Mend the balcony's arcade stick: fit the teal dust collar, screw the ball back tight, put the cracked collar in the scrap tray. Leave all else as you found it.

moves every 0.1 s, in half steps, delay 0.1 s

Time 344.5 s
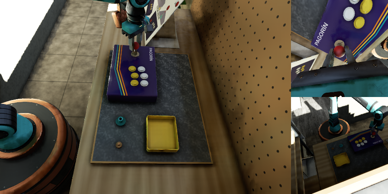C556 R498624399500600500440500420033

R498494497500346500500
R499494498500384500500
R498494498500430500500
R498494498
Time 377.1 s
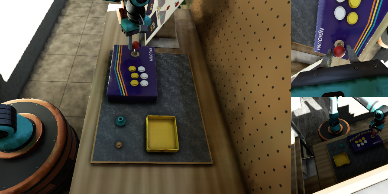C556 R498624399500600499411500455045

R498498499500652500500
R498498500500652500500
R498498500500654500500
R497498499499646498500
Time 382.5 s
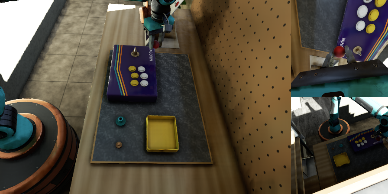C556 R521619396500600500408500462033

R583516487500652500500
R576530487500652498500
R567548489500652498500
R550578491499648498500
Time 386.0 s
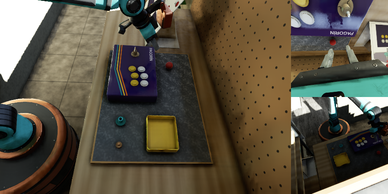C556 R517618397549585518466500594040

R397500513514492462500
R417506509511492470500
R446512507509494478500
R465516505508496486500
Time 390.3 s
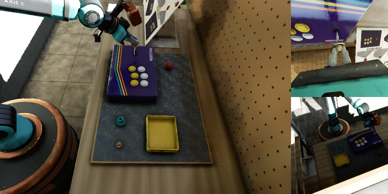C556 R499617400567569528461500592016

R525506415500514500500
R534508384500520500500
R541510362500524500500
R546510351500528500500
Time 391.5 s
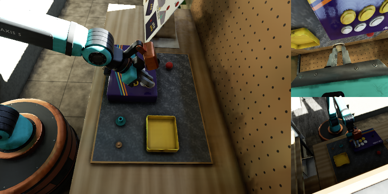C556 R516622345572569506492500600016

R545512344498526500500
R543516346498524500500
R539526361500522500500
R532540384500518500500
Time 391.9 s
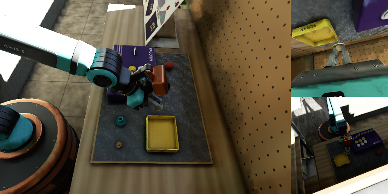C556 R523624322573569496505500600016

R522546420
R511544455498508500500
R504530479
hold
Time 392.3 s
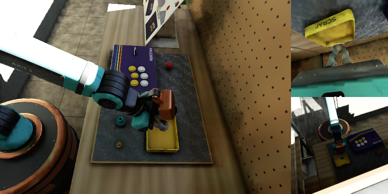C556 R527631308572569491513499599016

hold
R498500500
hold
hold
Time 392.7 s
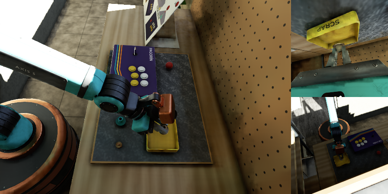C556 R528633307572569490514500599016

hold
hold
R498498502
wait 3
R496512503
R496528501
R496544501
R498548500
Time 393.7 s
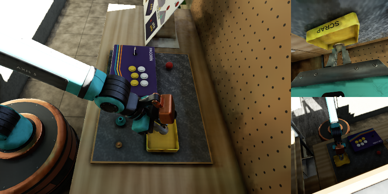C556 R528634307572569490514500599016

R498540500
R498530502
R498518502
R498510500
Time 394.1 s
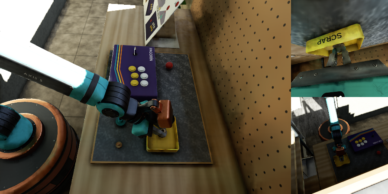C556 R528641307572569490514500599016

R498504500
hold
hold
hold
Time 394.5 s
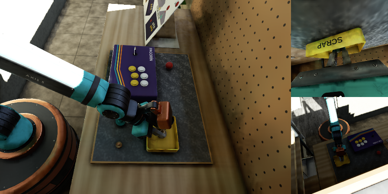C556 R528643307572569490514500599016

R498498500500500500524
hold
hold
hold
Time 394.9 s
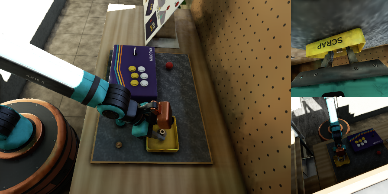C556 R528643307572569490514500599040

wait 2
R498478500
R494456503
R481428507
R459414512
R426428522500498498500
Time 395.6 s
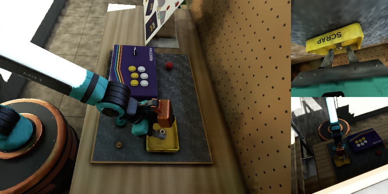C556 R527639307572569490514500599040

R395452531
R374476538500496498500
R364488541500496500500
R366494540500496500500
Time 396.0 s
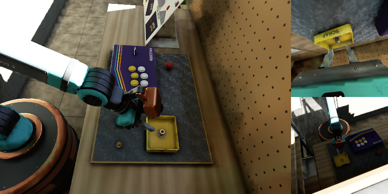C556 R515630311572568490513500599040

R374498538500496500500
R393506531500496500500
R416514524
R445520516
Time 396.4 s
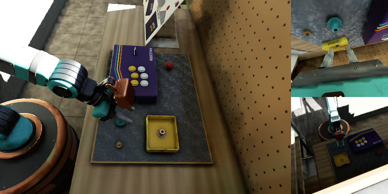C556 R496630317573568492511500599040

R467522510
R484518506
R492512501
hold
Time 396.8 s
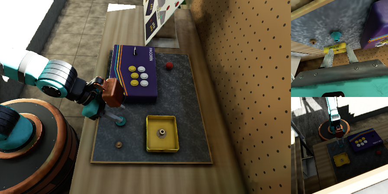C556 R489633319573568492510500599040

hold
hold
R498498500
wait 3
R500516498
R500534496
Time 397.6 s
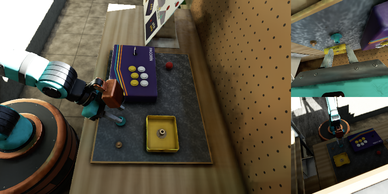C556 R489634319573568492510500599040

R500546496
R498544496
R498530498
hold
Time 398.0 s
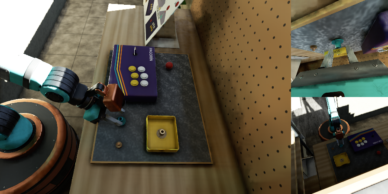C556 R489639318573568492510500599040

hold
R498500500500500500469
hold
R498498500
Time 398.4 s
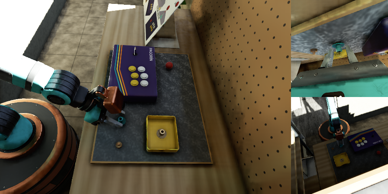C556 R489642318573568492510500599029

hold
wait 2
R498484500
R498470500
R498450500
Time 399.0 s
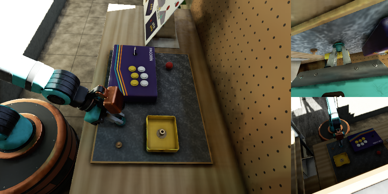C556 R489641318573568492510500599017

R498440500
R498442500
R498450500
R498468500
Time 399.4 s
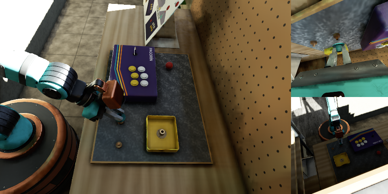C556 R489634318573568492510500599017

hold
hold
hold
hold
R499478510500498500500
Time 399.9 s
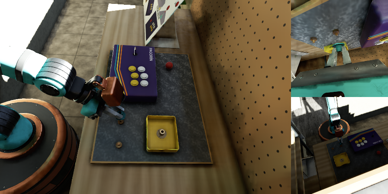C556 R489631318573568492510500599017

R501458528500494500500
R506436562500488500500
R511430595500482500500
R514438627500476500500
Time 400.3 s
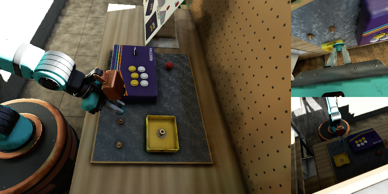C556 R489627321573568494508500600017

R517454649502470500500
R517466660502468500500
R517476666502468500500
R518480667502468500500
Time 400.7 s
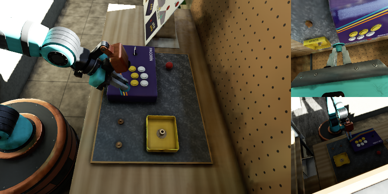C556 R492618344573569504493501600017

R518482668502468500500
R520482668502470500500
R519482669502470498500
R517482667502472498500
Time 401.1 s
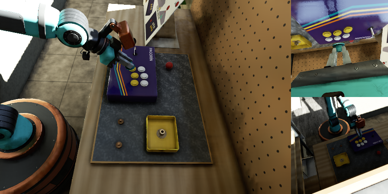C556 R496616368571569515478501598017

R516484662502472499500
R514492643502476501500
R511504619502480501500
R507514583
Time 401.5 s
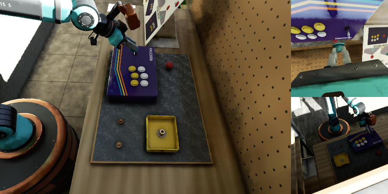C556 R498614391569569525466500594017

R502522550
R501520524500496500500
R501516509
R499510502500498500500
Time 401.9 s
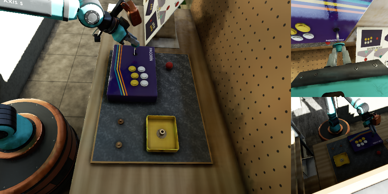C556 R499617400567569528462500592017

hold
hold
R498498499
hold
hold
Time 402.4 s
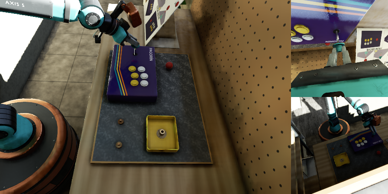C556 R499618400567569528461500592017

hold
hold
hold
R499498497
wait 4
R498506499
R497514501
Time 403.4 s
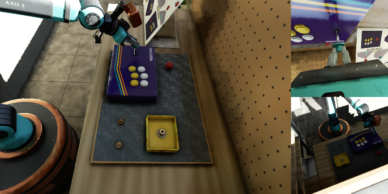C556 R499618400567569528461500592017

R497522501
R497526501
R498526499
R498528499
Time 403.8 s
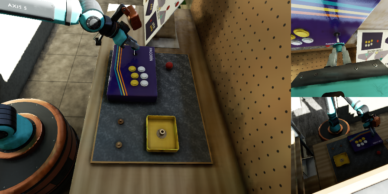C556 R499621400567569528461500592017

R498532499
R498536499
R498538499
R498536499
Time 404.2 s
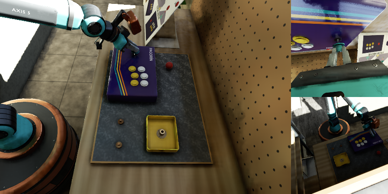C556 R499627400567569528461500592017

R496526498
hold
R498504499
hold
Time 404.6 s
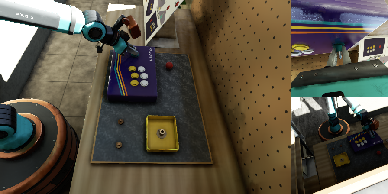C556 R499631400567568528461500592017

hold
hold
R498500499500500500533
hold
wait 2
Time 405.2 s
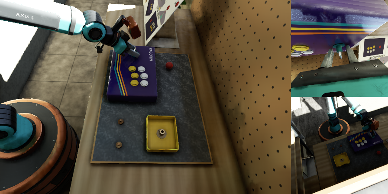C556 R499631400567568528461500592049

R498496499
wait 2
R498478499498500504500
R499456497495500511500
R504428495491502520500
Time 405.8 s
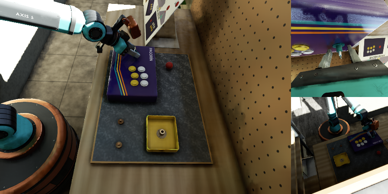C556 R499630400567569528461500592050

R516414494488502529500
R543426490484504537500
R570450488482506542500
R593478484481508546500
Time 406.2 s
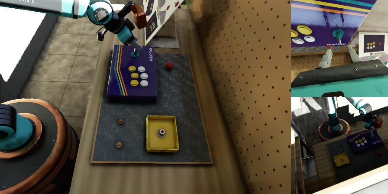C556 R502619399556579523462500593050

R606496483480508548500
R612502482483508549500
R614506481484508547500
R613510482485508548500
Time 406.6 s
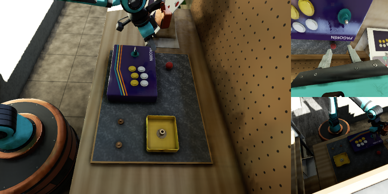C556 R518618397535593513466500594050

R610520482483508547500
R598544485484508545500
R580568487487506540500
R554582490490504530500
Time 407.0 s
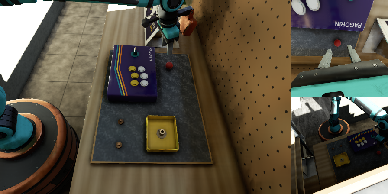C556 R534622394512599504470500595050

R528578492494502519500
R509562497495500511500
R500544500
R499528502
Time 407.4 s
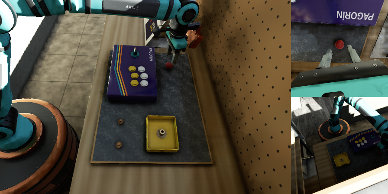C556 R539633393501600500471500596050

R499518502499500502500
R498508499
hold
hold
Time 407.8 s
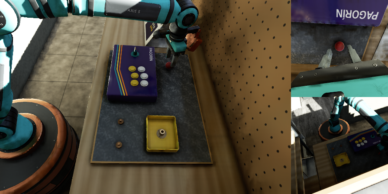C556 R540637393500600500471500596050

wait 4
R498510501
R498522501
R498536501
R498542501
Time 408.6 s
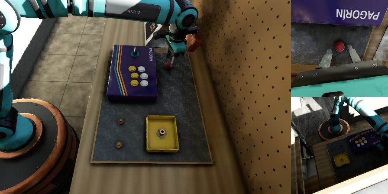C556 R539638393500600500471500596050

R498540499
R498534499
R498520499
hold
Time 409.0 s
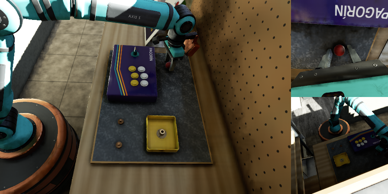C556 R539644393500600500471500596050

hold
R498500499500500500474
hold
hold
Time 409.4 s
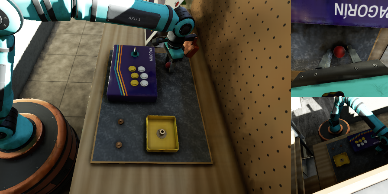C556 R539646393500600500471500596041

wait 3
R500484500
R500468500
R498448501
R498438501
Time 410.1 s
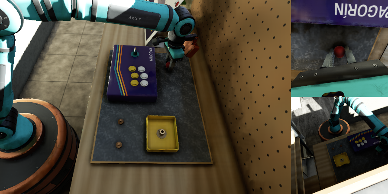C556 R540645393500600500471500596033

R498440501
R498452499
R498468499
hold
